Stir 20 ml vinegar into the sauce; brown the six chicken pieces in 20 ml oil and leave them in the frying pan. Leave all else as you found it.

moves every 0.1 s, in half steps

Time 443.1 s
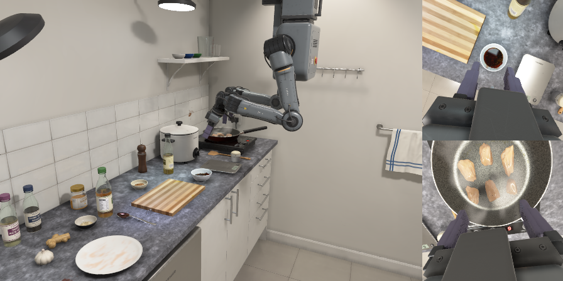C516 R533631824491599504542500591094e610584768 L497614667459591508520500598046e599584634

hold
hold
hold
hold
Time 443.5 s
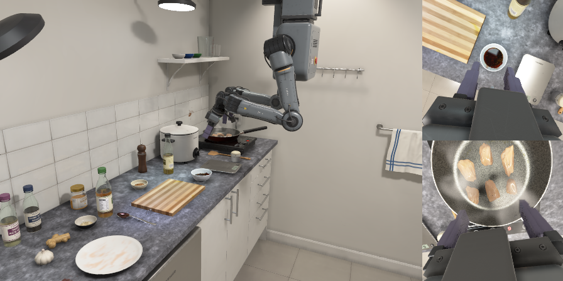C516 R533631824491599504542500591094e610584768 L497614667459591508520500598046e599584634

hold
hold
hold
hold
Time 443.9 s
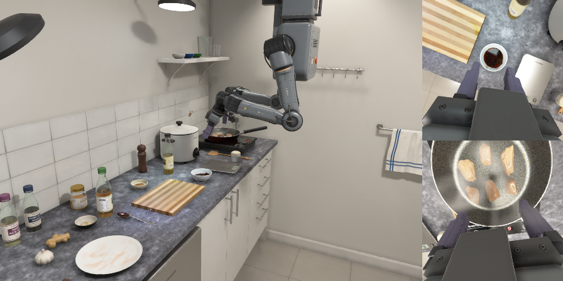C516 R533631824491599504542500591094e610584768 L497614667459591508520500598046e599584634

hold
hold
hold
hold
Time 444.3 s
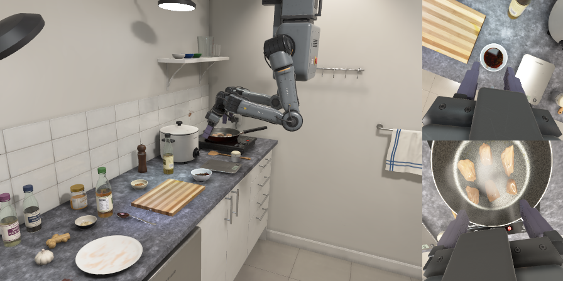C516 R533631824491599504542500591094e610584768 L497614667459591508520500598046e599584634

hold
hold
hold
hold
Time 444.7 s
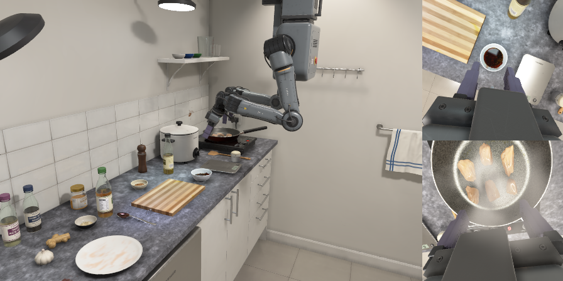C516 R533631824491599504542500591094e610584768 L497614667459591508520500598046e599584634

hold
hold
hold
hold
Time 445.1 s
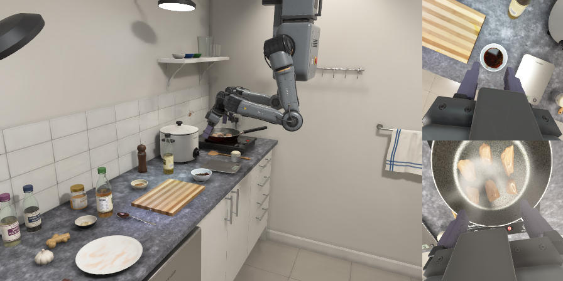C516 R533631824491599504542500591094e610584768 L497614667459591508520500598046e599584634

hold
hold
hold
hold
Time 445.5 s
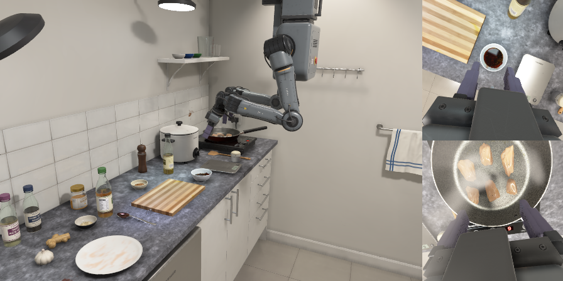C516 R533631824491599504542500591094e610584768 L497614667459591508520500598046e599584634

hold
hold
hold
hold
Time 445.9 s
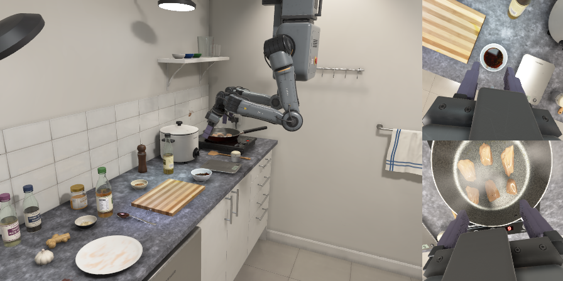C516 R533631824491599504542500591094e610584768 L497614667459591508520500598046e599584634

hold
hold
hold
hold
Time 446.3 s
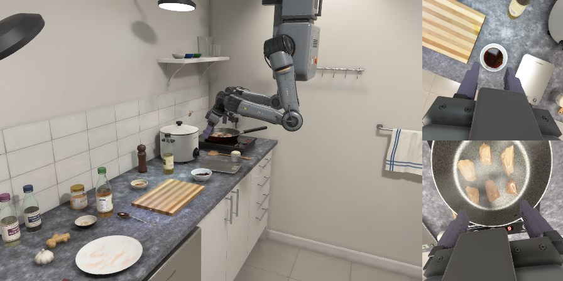C516 R533631824491599504542500591094e610584768 L497614667459591508520500598046e599584634

hold
hold
hold
hold
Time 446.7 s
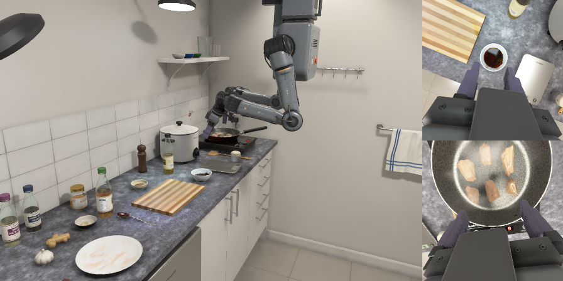C516 R533631824491599504542500591094e610584768 L497614667459591508520500598046e599584634

hold
hold
hold
hold
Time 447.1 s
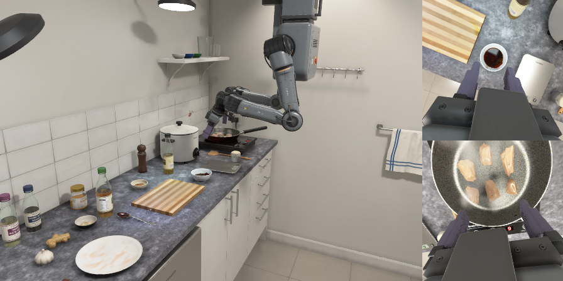C516 R533631824491599504542500591094e610584768 L497614667459591508520500598046e599584634

hold
hold
hold
hold
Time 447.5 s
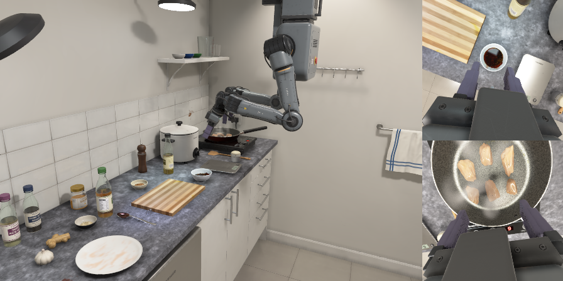C516 R533631824491599504542500591094e610584768 L497614667459591508520500598046e599584634

hold
hold
hold
hold
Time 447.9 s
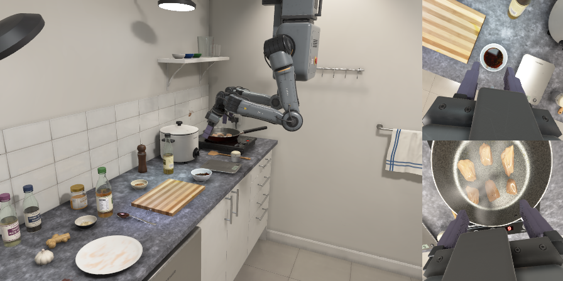C516 R533631824491599504542500591094e610584768 L497614667459591508520500598046e599584634

hold
hold
hold
hold
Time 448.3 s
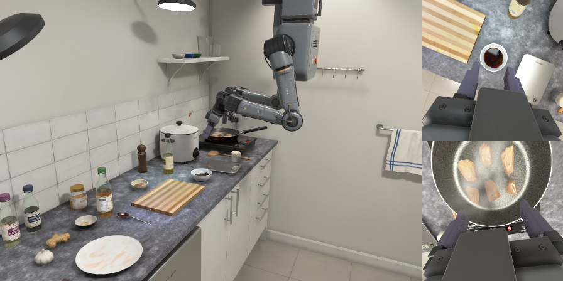C516 R533631824491599504542500591094e610584768 L497614667459591508520500598046e599584634

hold
hold
hold
hold
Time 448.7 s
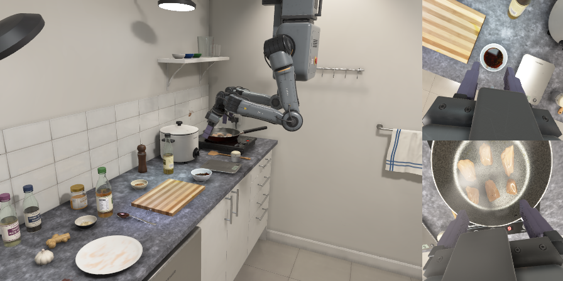C516 R533631824491599504542500591094e610584768 L497614667459591508520500598046e599584634

hold
hold
hold
hold
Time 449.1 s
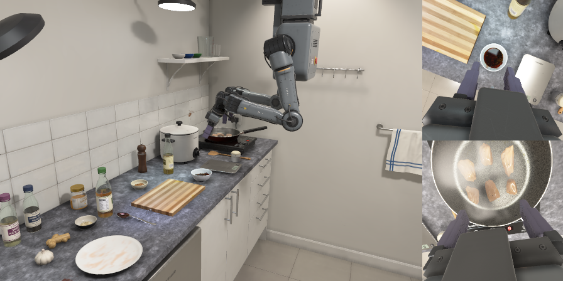C516 R533631824491599504542500591094e610584768 L497614667459591508520500598046e599584634

hold
hold
hold
hold
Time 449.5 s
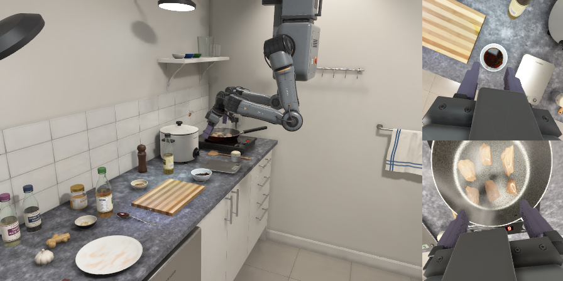C516 R533631824491599504542500591094e610584768 L497614667459591508520500598046e599584634

hold
hold
hold
hold
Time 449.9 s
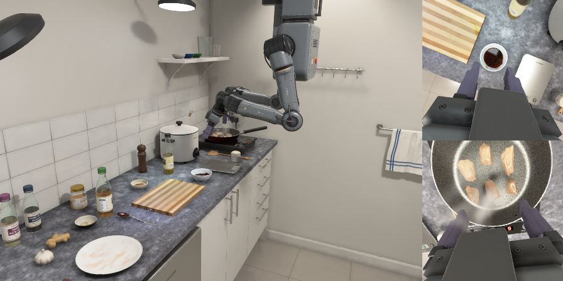C516 R533631824491599504542500591094e610584768 L497614667459591508520500598046e599584634

hold
hold
hold
hold
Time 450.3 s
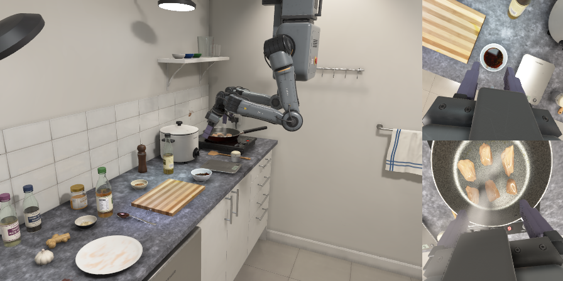C516 R533631824491599504542500591094e610584768 L497614667459591508520500598046e599584634

hold
hold
hold
hold
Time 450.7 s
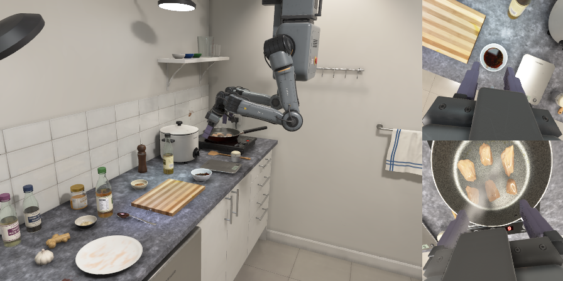C516 R533631824491599504542500591094e610584768 L497614667459591508520500598046e599584634

hold
hold
hold
hold
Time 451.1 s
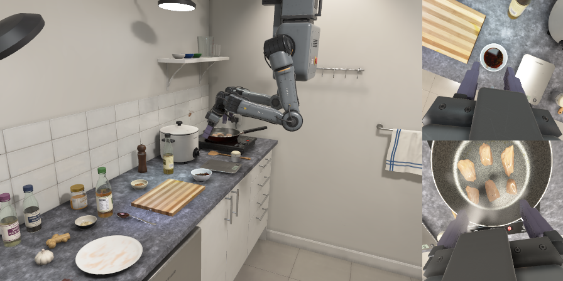C516 R533631824491599504542500591094e610584768 L497614667459591508520500598046e599584634

hold
hold
hold
hold
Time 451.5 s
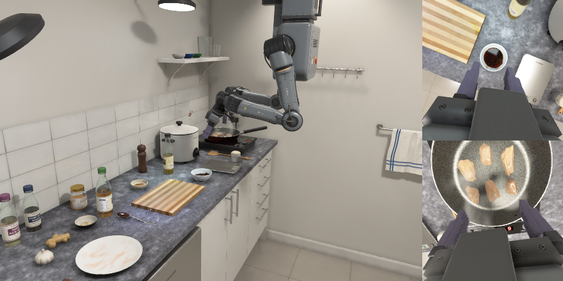C516 R533631824491599504542500591094e610584768 L497614667459591508520500598046e599584634

hold
hold
hold
hold
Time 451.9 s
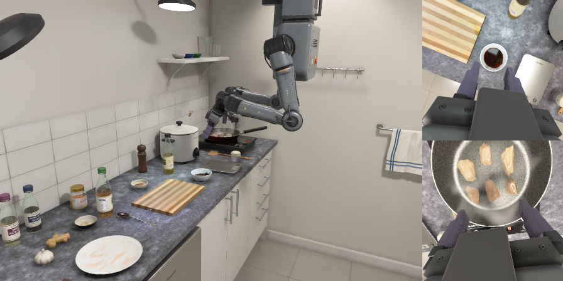C516 R533631824491599504542500591094e610584768 L497614667459591508520500598046e599584634

hold
hold
hold
hold
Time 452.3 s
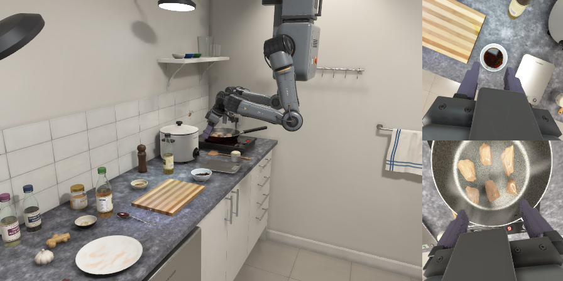C516 R533631824491599504542500591094e610584768 L497614667459591508520500598046e599584634

hold
hold
hold
hold
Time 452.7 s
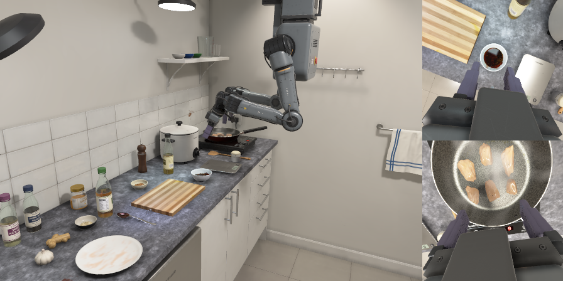C516 R533631824491599504542500591094e610584768 L497614667459591508520500598046e599584634

hold
hold
hold
hold
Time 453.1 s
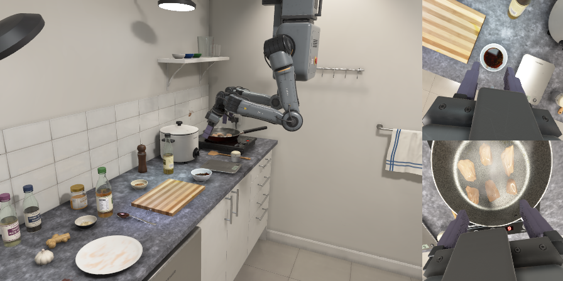C516 R533631824491599504542500591094e610584768 L497614667459591508520500598046e599584634

hold
hold
hold
hold
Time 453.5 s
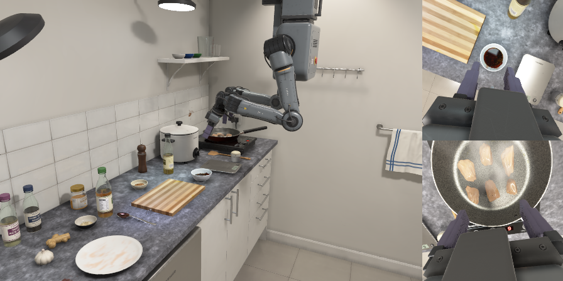C516 R533631824491599504542500591094e610584768 L497614667459591508520500598046e599584634

hold
hold
hold
hold
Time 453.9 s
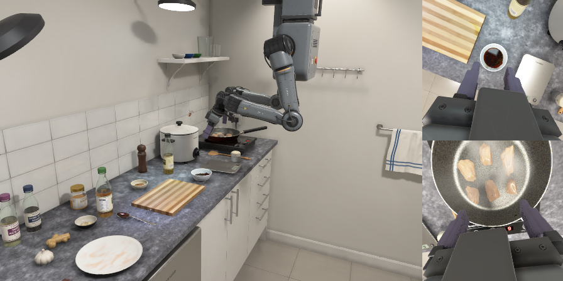C516 R533631824491599504542500591094e610584768 L497614667459591508520500598046e599584634

hold
hold
hold
hold
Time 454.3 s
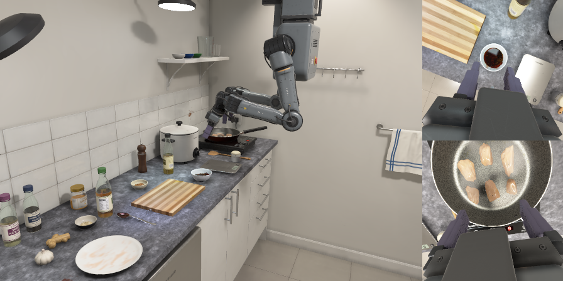C516 R533631824491599504542500591094e610584768 L497614667459591508520500598046e599584634

hold
hold
hold
hold
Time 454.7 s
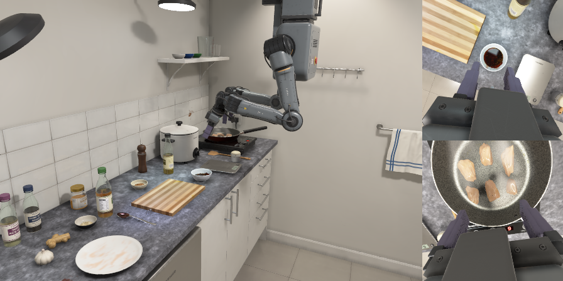C516 R533631824491599504542500591094e610584768 L497614667459591508520500598046e599584634

hold
hold
hold
hold
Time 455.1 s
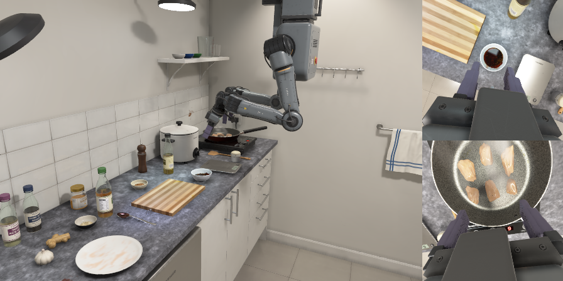C516 R533631824491599504542500591094e610584768 L497614667459591508520500598046e599584634

hold
hold
hold
hold
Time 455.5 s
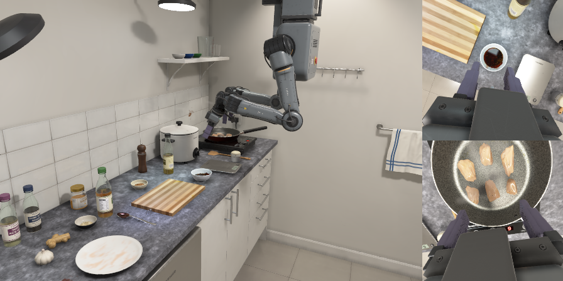C516 R533631824491599504542500591094e610584768 L497614667459591508520500598046e599584634

hold
hold
hold
hold
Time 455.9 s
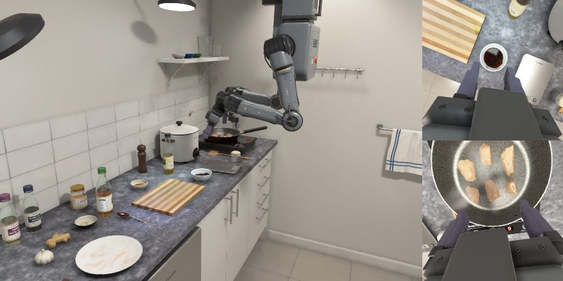C516 R533631824491599504542500591094e610584768 L497614667459591508520500598046e599584634

hold
hold
hold
hold
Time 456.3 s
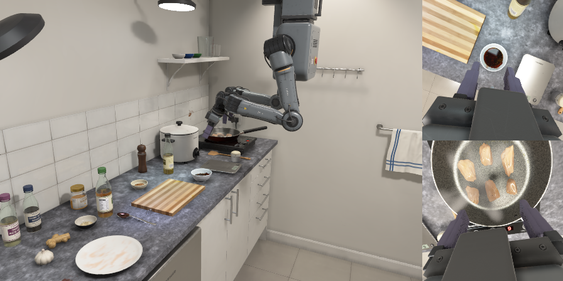C516 R533631824491599504542500591094e610584768 L497614667459591508520500598046e599584634

hold
hold
hold
hold
